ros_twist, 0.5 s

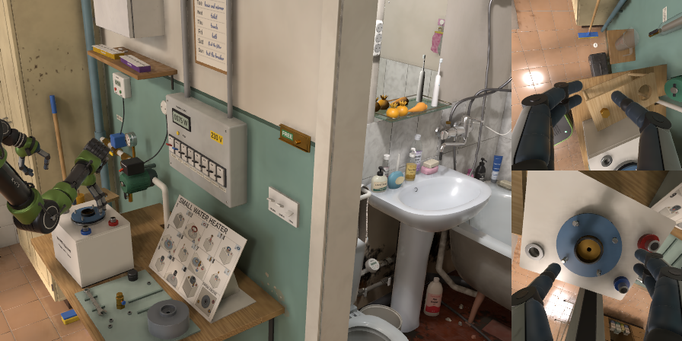R 544 78 264, 4 2 -100, 32 -95 -1, 107, tips 0 -63 146, 12 62 147, -12 62 147. L 550 440 296, 31 14 -94, 87 -44 22, 42, tips 0 30 146, 12 -28 146, -12 -29 147. Base. Camera -408 -1610 1207, 68 62 -40, 67 -74 1

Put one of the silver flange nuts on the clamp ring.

right_twist: {linear: {x: -0.081, y: -0.168, z: -0.001}, angular: {x: 0.22, y: -0.28, z: -0.54}}
right_gripper: {position: 0.067}
right_thumb: {thumb_x: 0.000, thumb_y: 0.038, thumb_z: -0.012}
right_index: {index_x: 0.000, index_y: -0.036, index_z: -0.010}
right_middle: {middle_x: 0.000, middle_y: -0.036, middle_z: -0.009}
left_twist: {linear: {x: -0.001, y: -0.001, z: 0.001}, angular: {x: 0.00, y: 0.00, z: 0.00}}
left_gripper: {position: 0.042}
left_thumb: {thumb_x: 0.000, thumb_y: 0.000, thumb_z: 0.000}
left_index: {index_x: 0.000, index_y: 0.000, index_z: 0.000}
left_middle: {middle_x: 0.000, middle_y: 0.000, middle_z: 0.000}
cmd_vel: {linear: {x: 0.000, y: 0.000}, angular: {z: 0.000}}
